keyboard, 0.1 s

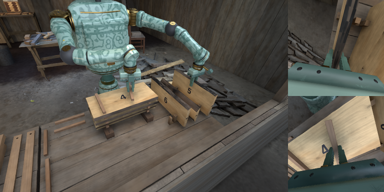R -63 463 653, -1 100 0, 97 1 22, 15. L 359 514 814, 1 100 0, -87 1 -49, 20. Base. Camera 671, 2 61 79, 100 -3 0

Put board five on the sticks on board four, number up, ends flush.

R> d17 f4 w11 q4 x15 L> x20
